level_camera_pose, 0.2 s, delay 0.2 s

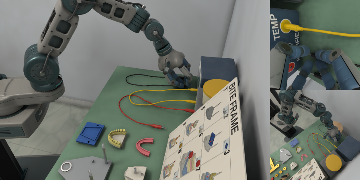R 188 580 783, 50 86 -7, -51 36 78, 24, tips 0 -29 158, 14 0 160, 0 15 160, -19 0 157. Base. Camera 607, -1 62 78, 100 2 0
R547645446550586493449536578024t500500500i500500500m500500500r500500500 B500500500

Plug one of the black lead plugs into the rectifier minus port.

R547639445550586491452536580020i501500498m500498497
